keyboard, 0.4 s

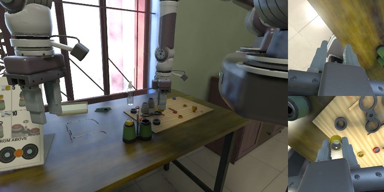R 85 276 672, 0 100 0, -10 0 99, 26. L -205 157 323, 0 100 0, 23 0 97, 36. Base. Camera 382, 1 33 94, 100 -3 0

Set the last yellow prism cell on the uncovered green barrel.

R> a47 r10 s67 x26 L> s1
